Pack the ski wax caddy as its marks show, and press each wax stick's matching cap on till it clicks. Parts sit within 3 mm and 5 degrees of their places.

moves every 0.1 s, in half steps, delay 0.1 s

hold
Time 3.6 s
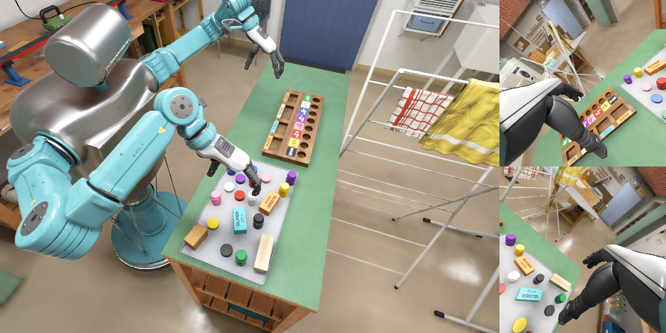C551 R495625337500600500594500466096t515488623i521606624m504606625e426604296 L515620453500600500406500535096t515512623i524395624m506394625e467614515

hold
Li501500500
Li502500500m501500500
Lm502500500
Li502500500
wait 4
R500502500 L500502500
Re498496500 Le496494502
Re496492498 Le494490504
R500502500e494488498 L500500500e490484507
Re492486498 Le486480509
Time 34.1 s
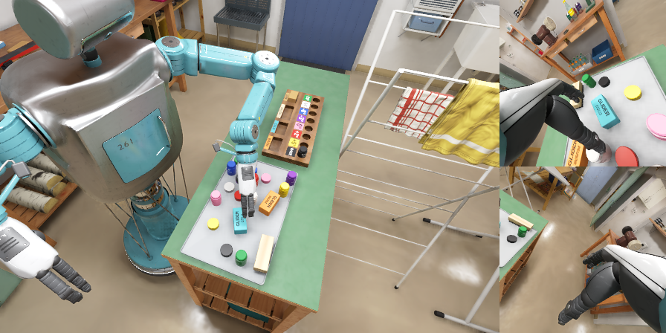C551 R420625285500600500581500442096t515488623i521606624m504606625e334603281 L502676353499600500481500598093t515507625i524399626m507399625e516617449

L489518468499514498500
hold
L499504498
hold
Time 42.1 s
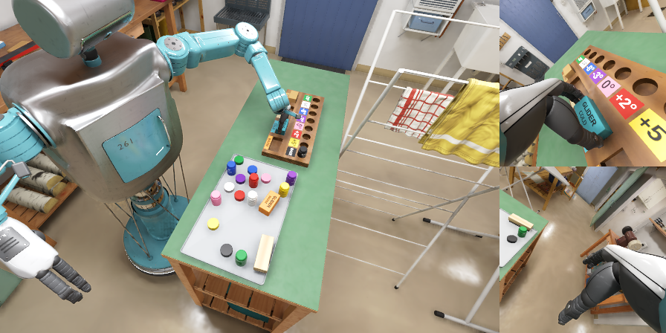C551 R420625285500600500581500442096t515488623i521606624m504606625e334603281 L544689462503600500469501405077t515500625i524408625m506408625e498614494

L500510500
L500508500
L500506500
hold
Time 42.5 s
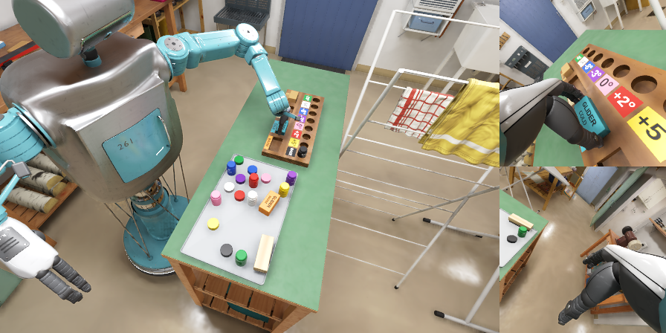C551 R420625285500600500581500442096t515488623i521606624m504606625e334603281 L544691462503600500469501405077t515500625i524408625m506408625e498615494

hold
L500500500t501482500i499509500m500509499
L500498500t500494500i500503500m500503500
Lt500501500i500499500m500499500
Lt500501500i500499500m500499500
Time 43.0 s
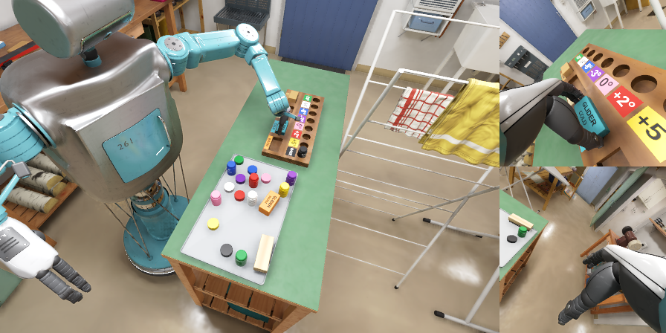C551 R420625285500600500581500442096t515488623i521606624m504606625e334603281 L544691462503600500469501405079t515501624i524407625m507407625e498615494

Lt500501500i500498500m500498500
Lt500501500i500498500m500498500
Lt500503500i500496500m500496500
Lt500503500
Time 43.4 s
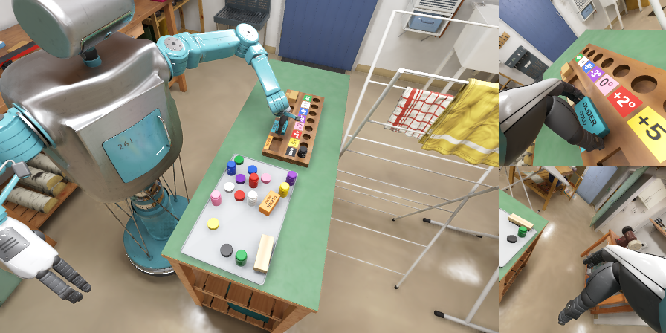C551 R420625285500600500581500442096t515488623i521606624m504606625e334603281 L544691462503600500469501405083t515503624i524405625m507405625e498615494

Li500497500m500497500
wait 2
L500498500t500501500i500498500m500498500
L499484498m500497500
L497466492t500501500m500498500
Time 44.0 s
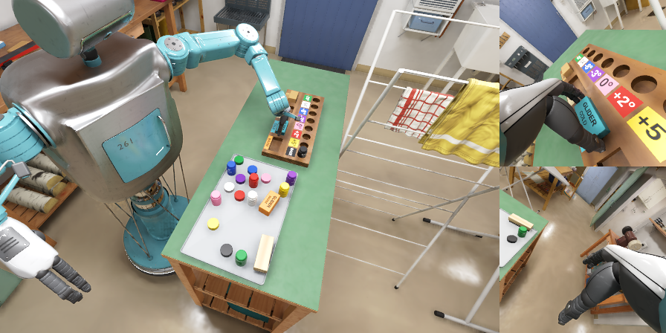C551 R420625285500600500581500442096t515488623i521606624m504606625e334603281 L544691462503600500469501405090t515506624i524400625m507401625e498615494

L496446476500506500500
L493436454500512500500t500495500i499504500m500503500
L489444428500522500500t500490500i499510500m500508500
L484460408501532502500t500487500i500513500m500512500
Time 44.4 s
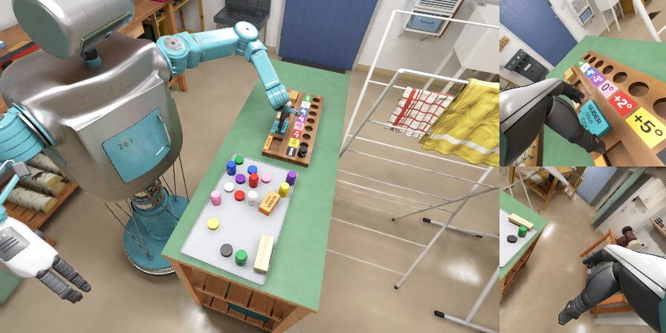C551 R420625285500600500581500442096t515488623i521606624m504606625e334603281 L543681457503600500465501406091t515506624i524400625m507400625e498613494

L483478398501536502500t500487500i500512500m500512500e536506450
L482490394500534500500t500493500i500506500m500512500e539506441
L482496396500536500500t500494500i500506500m500505500
L483500398501538502500i500504500m500505500
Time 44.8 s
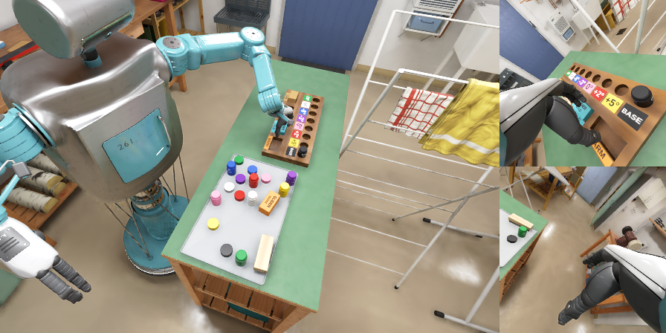C551 R420625285500600500581500442096t515488623i521606624m504606625e334603281 L539675437503600500444501417063t515492624i524414625m507414625e505614485

L482502394501538502500t500493500m500501499
L481502391500536500500t500499500i500502500m500502500
L482500388500534500500t500495500i500504500m500503500e527510422
L482500388498534501500t500502500i500501500m500501500e522504415
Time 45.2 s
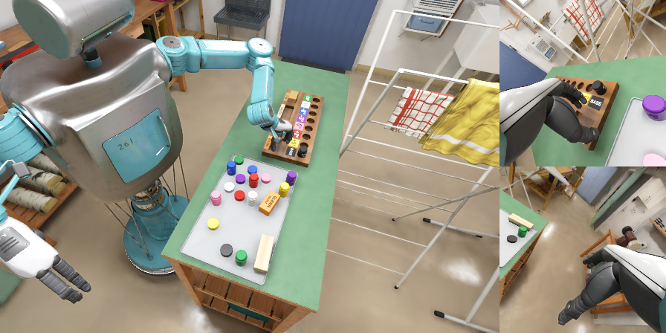C551 R420625285500600500581500442096t515488623i521606624m504606625e334603281 L535675414502600500423502436053t515486624i524418625m507418625e512618470

L481500386498532501500e517504412
L479500387500530500500m500499500e512506410
L482498388500528500500i500499500e506504410
L482498388500528500500e500502411
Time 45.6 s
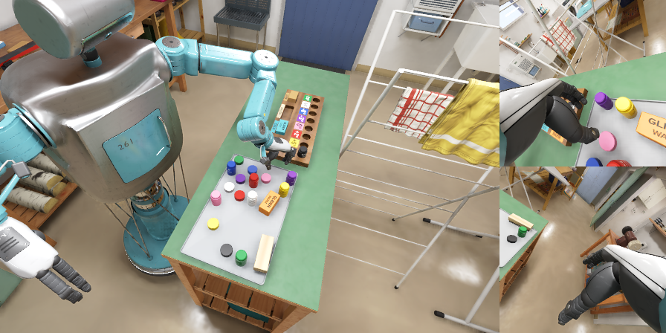C551 R420625285500600500581500442096t515488623i521606624m504606625e334603281 L531675390502600500410501455053t515488624i524419625m507419625e516619451

L482500388498528501500e494502411
L480502389498528501500e490500413
L482500388500530500500
L481500386500532500500
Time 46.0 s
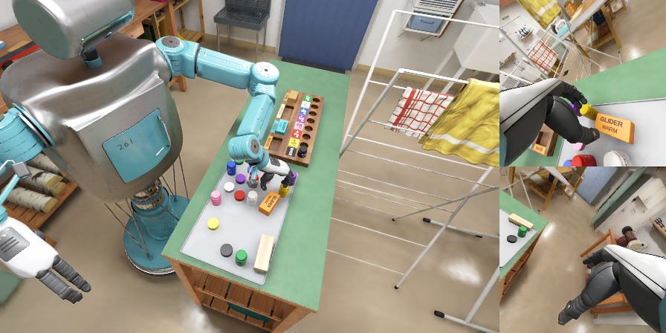C551 R420625285500600500581500442096t515488623i521606624m504606625e334603281 L527675367501600500403501475054t515488624i524419625m507419625e515619432

L479498387498530501500
L480500389498528501500
L482502388498528501500e462494418
L482506390498528501500e456494420
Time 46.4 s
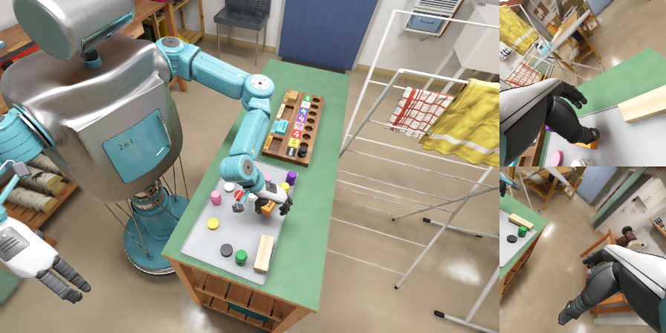C551 R420625285500600500581500442096t515488623i521606624m504606625e334603281 L523675343500600500400500496054t515488624i524419625m507419625e509619414

L484512402500528500500
L487520422500530500500
L492520452498526501500
L498516480498518501500
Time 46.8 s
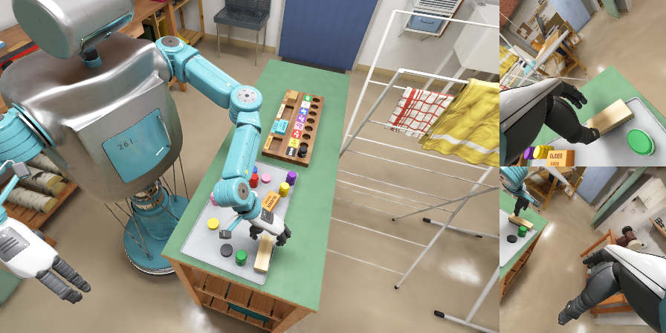C551 R420625285500600500581500442096t515488623i521606624m504606625e334603281 L519678321500600501402500520054t515488624i524419625m507419625e499620398

hold
hold
hold
L501518502
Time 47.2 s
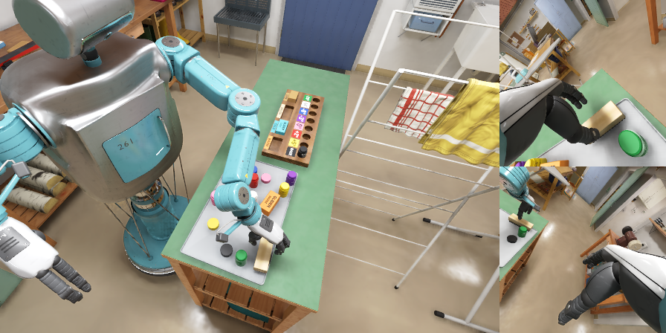C551 R420625285500600500581500442096t515488623i521606624m504606625e334603281 L519679319500600500403500525054t515488624i524419625m507419625e500620398

L501536502497502499500
L501552502
L500554500500500500500t500497500i500503500m500503500
L500544500t500495500i500505500m500505500
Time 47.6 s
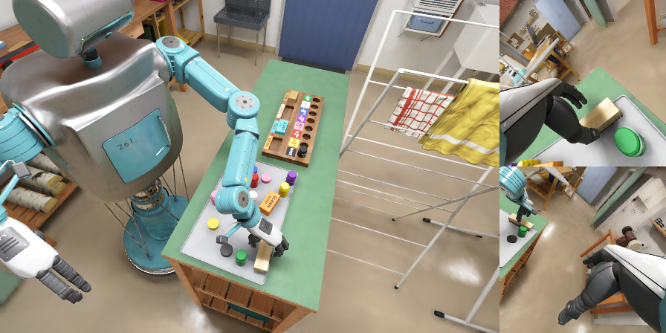C551 R420625285500600500581500442096t515488623i521606624m504606625e334603281 L519686319500600499403501526054t515488624i524419625m507419625e499624399

L500528500t500495500i500505500
L501514502t500495500i500505500m500505500
L500504500t500496500i500505500m500505500
Lt500496500i500505500m500505500
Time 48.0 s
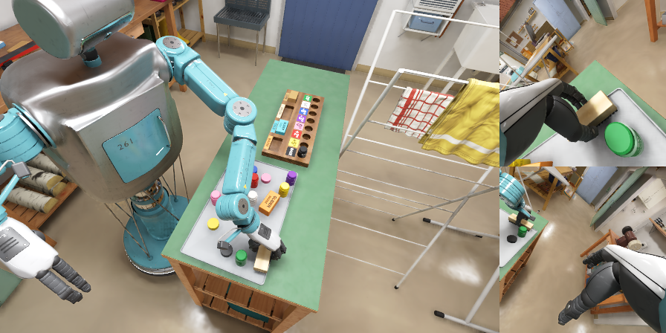C551 R420625285500600500581500442096t515488623i521606624m504606625e334603281 L519692320500600500403500526044t516483624i524424625m507424625e497628398

Lt500496500i500505500m500505500
Lt499500500i500499500m499500500
Lt500492499i500503499m500503499
Lt501483497i499507499m500507498
Lt502477495i499511498m500510497
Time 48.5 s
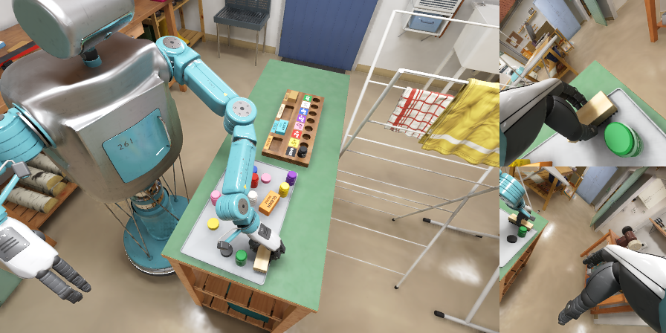C551 R420625285500600500581500442096t515488623i521606624m504606625e334603281 L519692319500600500403500526039t515481624i524427625m506427625e497628398

Lt502479495
L500492500t502478494i499512497m499512496
L501476502e509480503
L503452509
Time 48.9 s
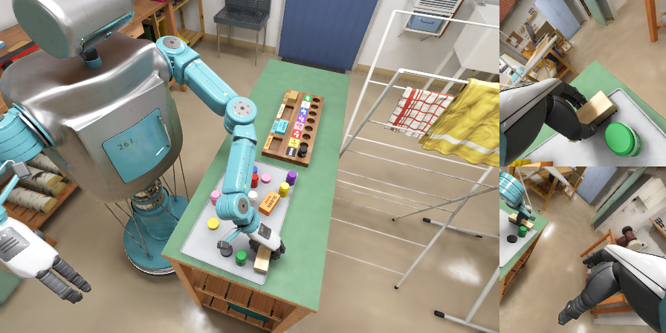C551 R420625285500600500581500442096t515488623i521606624m504606625e334603281 L519691320500600500403500526036t515479624i524428625m506428625e497627398

L505428522
L508418542
L514426567
L519446589e553466590
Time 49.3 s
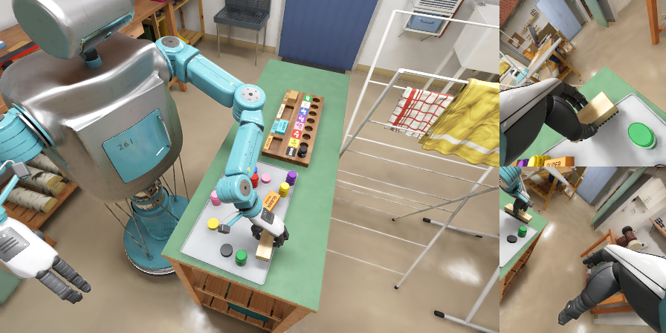C551 R420625285500600500581500442096t515488623i521606624m504606625e334603281 L521677326500600499403501526036t516479624i524429625m506428625e503620404

L521468602e549472596
L521484609500502500500
L522496611
L522500611
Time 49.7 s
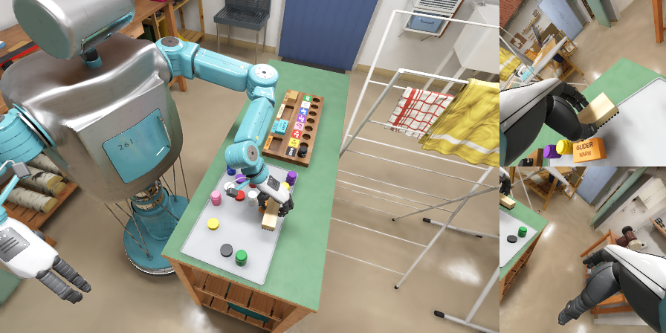C551 R420625285500600500581500442096t515488623i521606624m504606625e334603281 L525670347501600499404501527036t516479624i524429625m506428625e514615424

L522502611
L522502611e504490613
L522502611e495486611
L522500611502502499500
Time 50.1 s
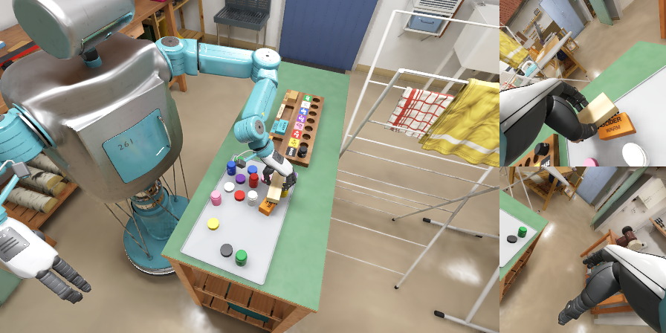C551 R420625285500600500581500442096t515488623i521606624m504606625e334603281 L530671371501600499404501527036t516479624i524429625m506428625e517614448

L521500609
L521500609
L523500608
L524500610
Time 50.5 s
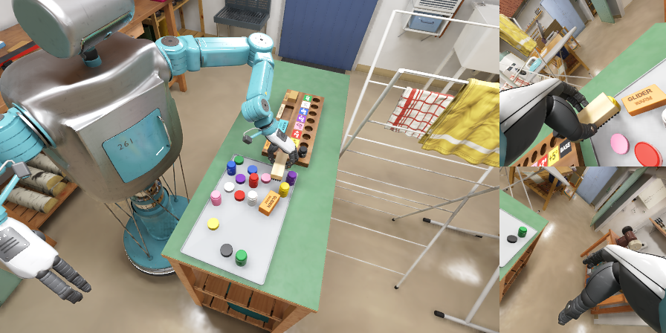C551 R420625285500600500581500442096t515488623i521606624m504606625e333603281 L534671394501600499404501528036t516479624i524429625m506428625e512612472

L521500609
L521500609
L521500609501502502500
L522500611
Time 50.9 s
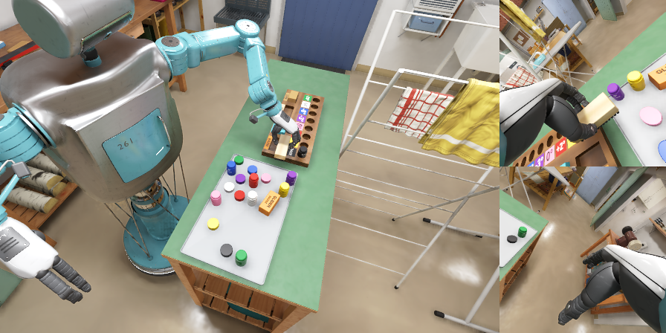C551 R420625285500600500581500442096t515488623i521606624m504606625e333603281 L539671417501600499404501528036t516479624i524429625m506428625e500610493

L524498610
L523500608e425488559
L521500609502500499500e428494551
L521500609
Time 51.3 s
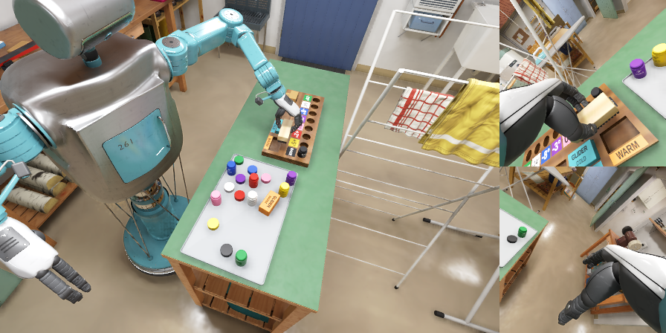C551 R420625285500600500581500442096t515488623i521606624m504606625e334603281 L544671440500600499404500529036t516479624i524429625m506428625e484607507

L521498609499502498500
L522502611
L524502610
L523506608e463496514
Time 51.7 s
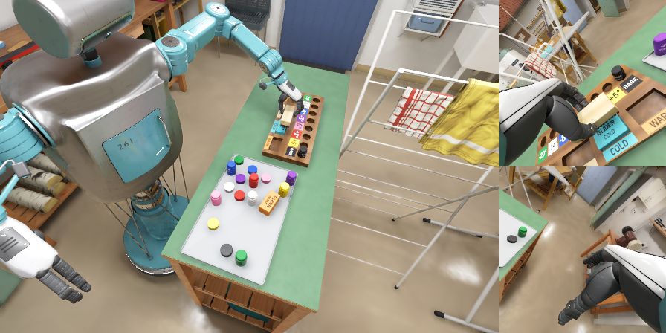C551 R420625285500600500581500442096t515488623i521606624m504606625e334603281 L548671464501600499404501530036t516479624i524429625m506428625e470605515

L521516607
L519534597
L516554579502502499500
L511558553
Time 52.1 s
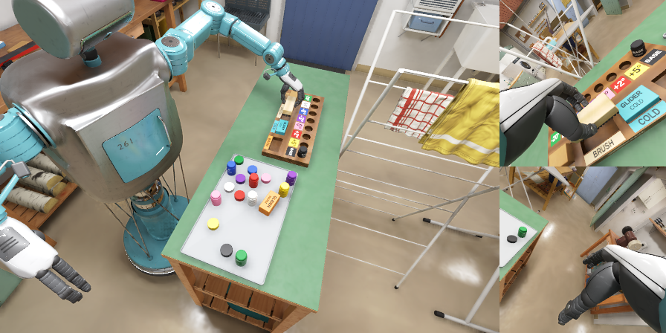C551 R420625285500600500581500442096t515488623i521606624m504606625e334603281 L553678487501600499405501530036t516479624i524429625m506428625e466604516

L505550528
L501534510
hold
hold
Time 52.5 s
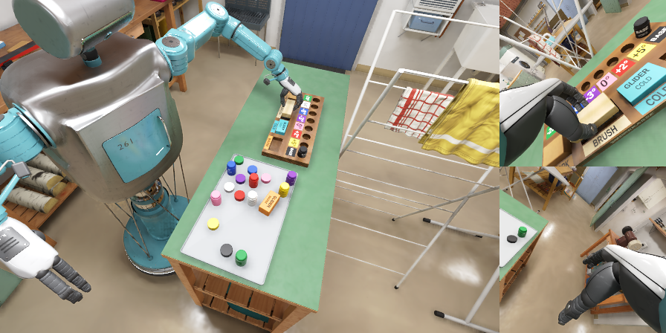C551 R420625285500600500581500442096t515488623i521606624m504606625e334603281 L554686490501600500405501530036t516479624i524429625m506428625e468605515

hold
L500486500
L500476500
L500486500498502501500
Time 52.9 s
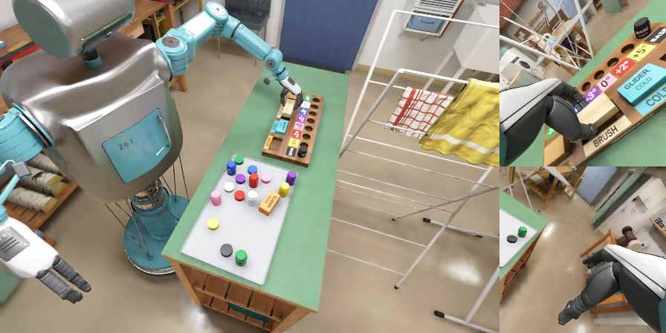C551 R420625285500600500581500442096t515488623i521606624m504606625e334603281 L554684490501600500405502530036t516479624i524429625m506428625e468605516

L498502501496502501500
L501506502
hold
hold
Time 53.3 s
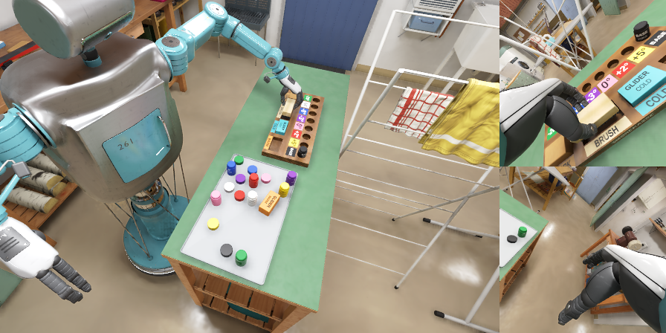C551 R420625285500600500581500442096t515488623i521606624m504606625e334603281 L554684491501600498405501531036t516479624i524429625m506428625e468605516

hold
L499502498
L499506498500502500500
L498508501
L500508500
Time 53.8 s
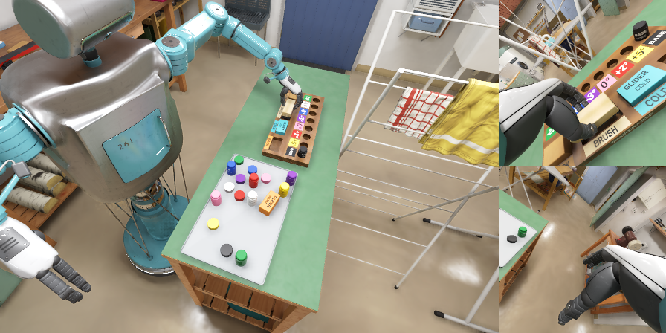C551 R420625285500600500581500442096t515488623i521606624m504606625e334603281 L554684490501600498405501532036t516479624i524429625m506428625e468605516

L500510500
L500510500
L500510500
L500510500
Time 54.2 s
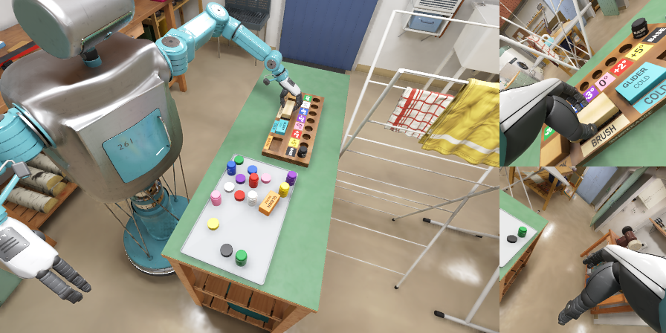C551 R420625285500600500581500442096t515488623i521606624m504606625e334603281 L554686490501600498405501532036t516479624i524429625m506428625e469606515

L500510500
L500508500
L500508500
L498510501
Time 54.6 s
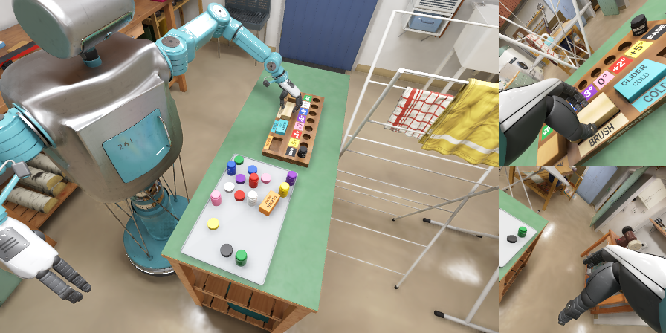C551 R420625285500600500581500442096t515488623i521606624m504606625e334603281 L554689490501600498405501532036t516479624i524429625m506428625e470606515

L500508500
L500504500
Lt501477494i498512497m500511497
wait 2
Lt500488498i499506499m500505499
L500500500t501500500i501500500m499500500
Lt500501500i500499500m500499500
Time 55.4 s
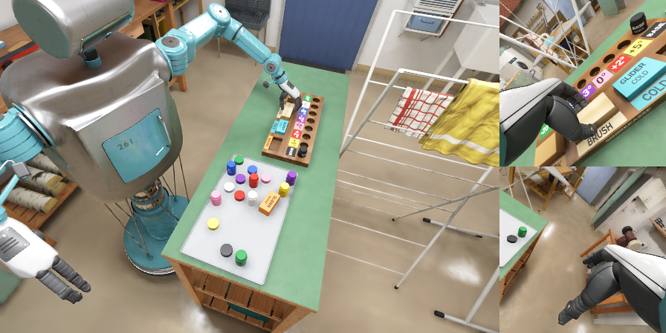C551 R420625285500600500581500442096t515488623i521606624m504606625e334603281 L553690490501600498405501532039t515481624i524427625m506427625e470606515

Lt500501500i500498500m500498500
Lt500501500i500498500m500498500
Lt500502500i500497500m500497500
Lt500505500i500495500m500495500
Lt500504500
Li500497500
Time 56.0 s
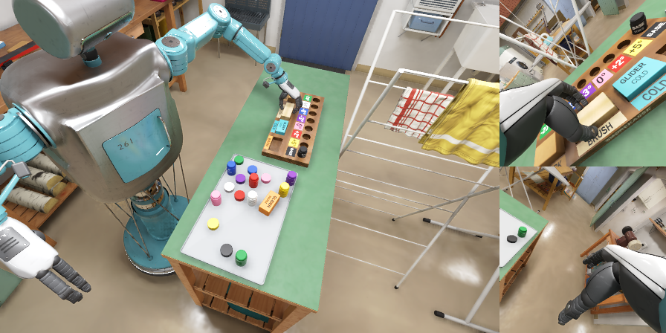C551 R420625285500600500581500442096t515488623i521606624m504606625e334603281 L553690490501600498405501532047t515485624i524423625m506423625e470606515

hold
Lm500499500
L500496500t500502500i500497500m500497500
L499484498e487502504
L497468492
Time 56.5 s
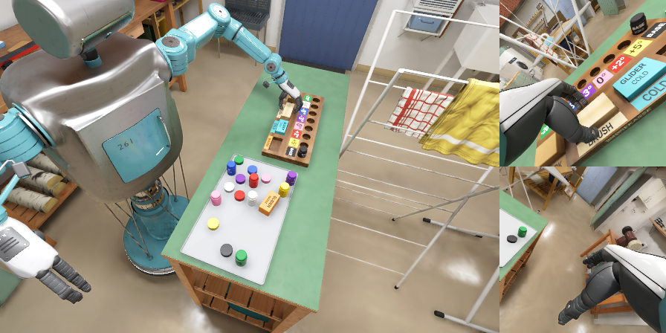C551 R420625285500600500581500442096t515488623i521606624m504606625e334603281 L553689490501600498405501532052t515487624i524420625m506420625e470606515

L493450473
L486440450500502500500t500496500i500503500m500503500
L477450423500506500500i500501500m500501500
L471466406500508500500t500489499i500505500m500505499e500498500
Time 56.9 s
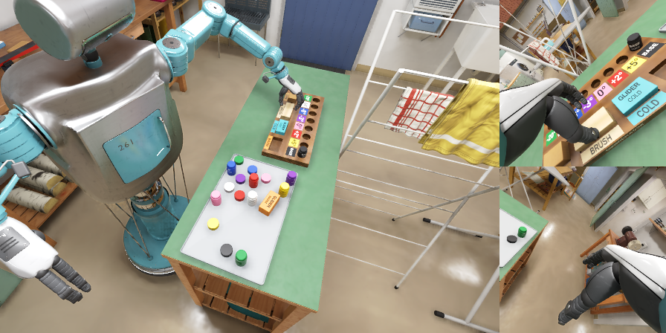C551 R420625285500600500581500442096t515488623i521606624m504606625e334603281 L551679483501600498406502533051t515486624i524420625m506420625e466605516

L470482396500508500500t500499500i500501500m500501500e511506496
L469492394500506500500t500493499i500505500m500505499e521510493
L469500394500506500500t500503500i500501500m500501500
L469500394498506501500
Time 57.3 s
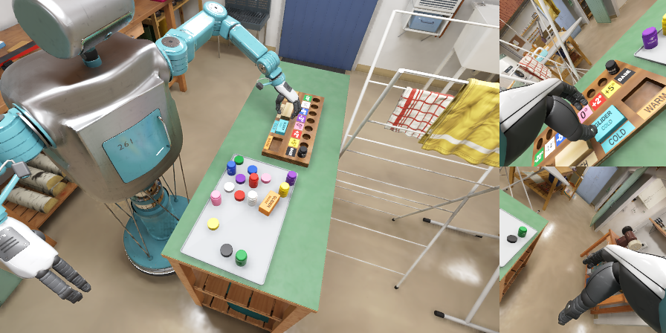C551 R420625285500600500581500442096t515488623i521606624m504606625e334603281 L544675458501600499408502538041t515480624i524424625m506424625e469605515

L469500394499508503500t500504501
L469500394501508502500
L469500394500508500500
L469500392500508500500
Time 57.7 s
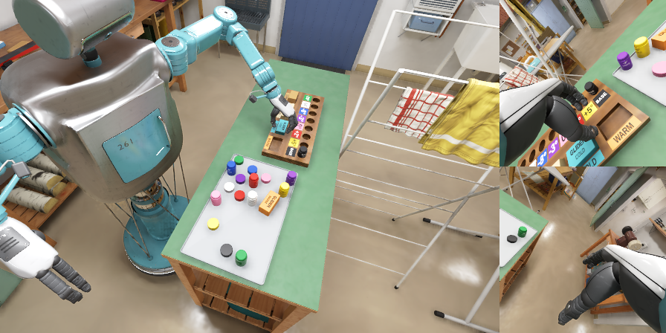C551 R420625285500600500581500442096t515488623i521606624m504606625e334603281 L537675436501600499410501543045t515484625i524423625m506423625e481607509

L469500394500506500500
L469500394500506500500
L469500394500508500500
L469500394500508500500e571512422
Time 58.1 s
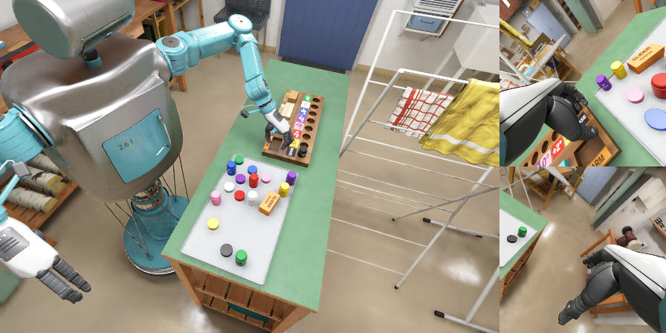C551 R420625285500600500581500442096t515488623i521606624m504606625e334603281 L532675416501600499412501547045t515484625i524423625m506423625e492610500

L467500395500506500500e568506414
L469500394500506500500
L469500394500506500500
L469500394500506500500
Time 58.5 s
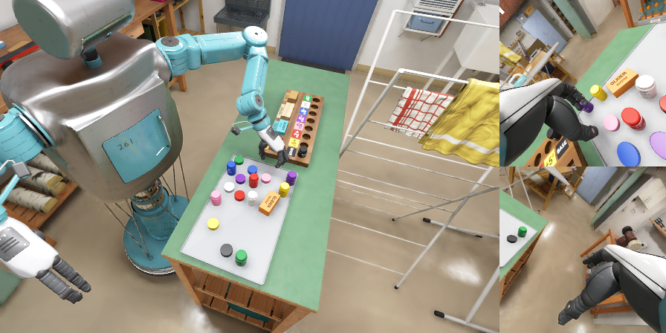C551 R420625285500600500581500442096t515488623i521606624m504606625e334603281 L524675391501600499414501552045t515484625i524423625m506423625e510613477

L467500395500506500500
L467502395501506502500e529506389
L469500394498506501500e520500388
L469498394498506501500
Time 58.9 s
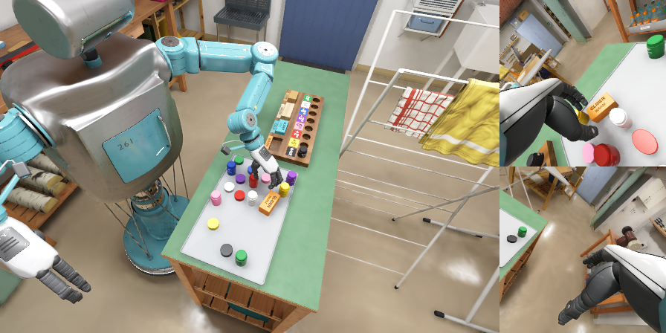C551 R420625285500600500581500442096t515488623i521606624m504606625e334603281 L518675372500600500416500555045t515484625i524423625m506423625e515614459

L469500394500506500500
L469500394500506500500
L469500394500508500500
L467500395500508500500e477504400
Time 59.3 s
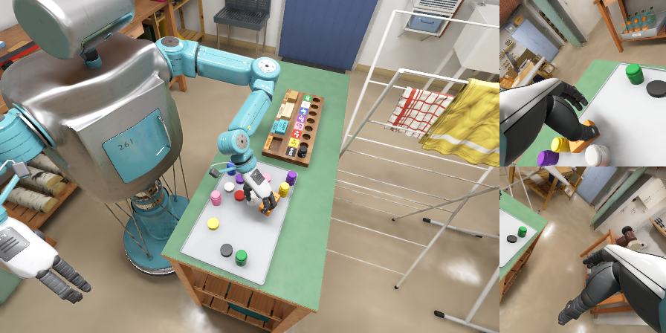C551 R420625285500600500581500442096t515488623i521606624m504606625e334603281 L512675349500600500419500558045t515484625i524423625m506423625e516616436

L467500395e471500400
L470502396497504499500e464502404
L472508402497506499500
L473512412499506498500
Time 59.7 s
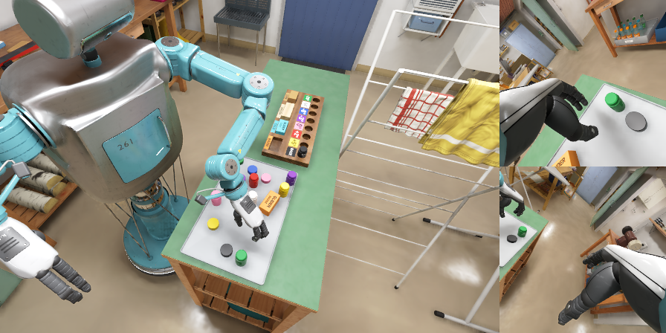C551 R420625285500600500581500442096t515488623i521606624m504606625e334603281 L504676324500600500422500562045t515484625i524423625m506423625e508617410

L481518437500506500500
L489520461498506501500
L497514484
L499506496
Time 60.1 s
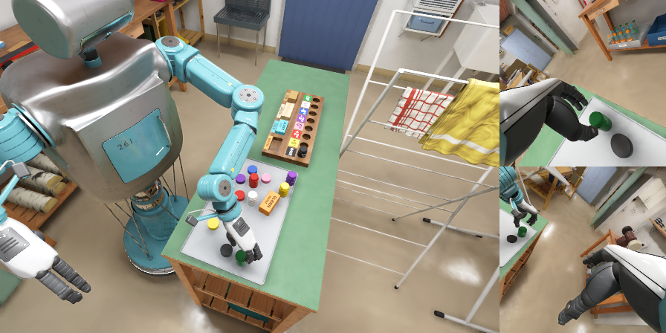C551 R420625285500600500581500442096t515488623i521606624m504606625e334603281 L501679315500600500424500565045t515484625i524423625m506423625e502619402

hold
hold
L500514500
L503528501
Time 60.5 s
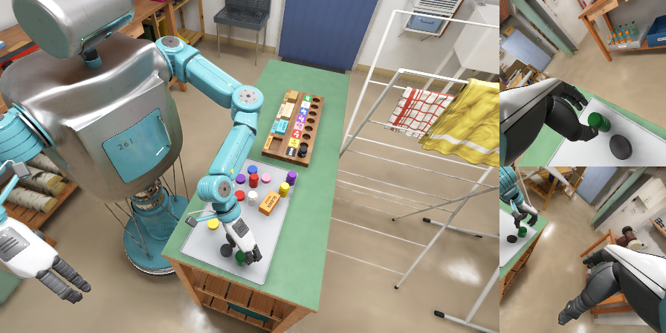C551 R420625285500600500581500442096t515488623i521606624m504606625e334603281 L501680315500600500424500565045t515484625i524423625m506423625e502620402

L501538502
L500540500t500496500i500502500m500502501e494516496
L500534500t500494500i500505500m500504501
L500524500t500494500m500504500
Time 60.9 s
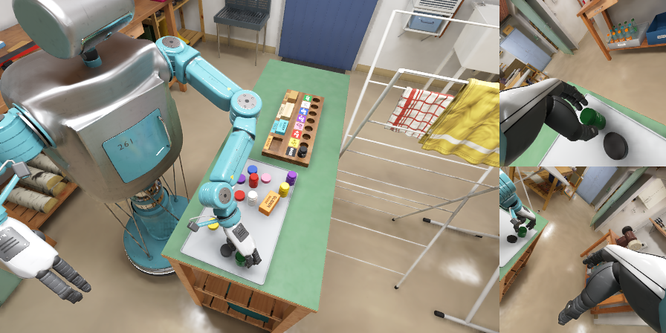C551 R420625285500600500581500442096t515488623i521606624m504606625e334603281 L501688315500600500424500565041t515481625i524425625m506425626e501624401

Lt500495500i500505500m500505500
Lt500495500i500505500m500505500
Lt500495500i500505500m500505500
L502500499502500499500t500499500i500505500m500505500
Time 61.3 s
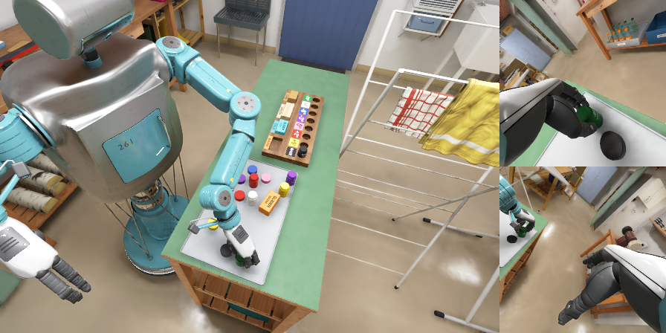C551 R420625285500600500581500442096t515488623i521606624m504606625e334603281 L501690315500600500424500565031t515476625i524430625m506430626e501625401

Lt500494499i500502500m500503499
Lt501483495i499506498m500506497
Lt502473492i499509497m500510496
Lt502473491i498511497m500511496
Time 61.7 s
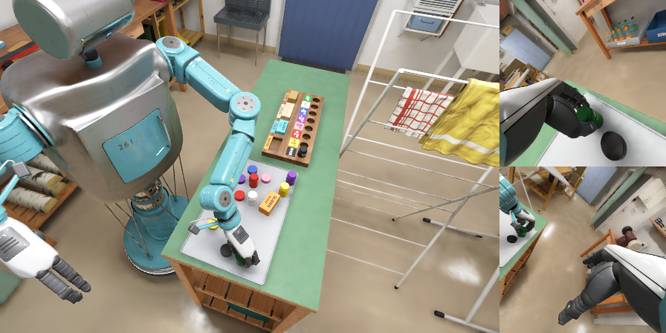C551 R420625285500600500581500442096t515488623i521606624m504606625e334603281 L502690315500600500424500565028t515475624i524431625m506431625e500625401

Lt502474491i498513496m500513495
L498494501
L498482501
L500464500
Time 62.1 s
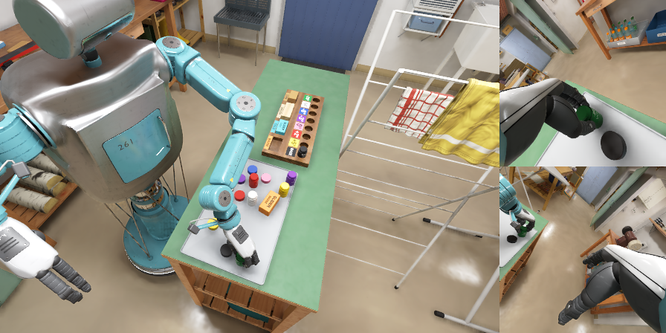C551 R420625285500600500581500442096t515488623i521606624m504606625e334603281 L501688315500600500424500565027t515473624i524431625m506431625e501624401

L502446499
L502434499
L500430500e509458503
L498438501
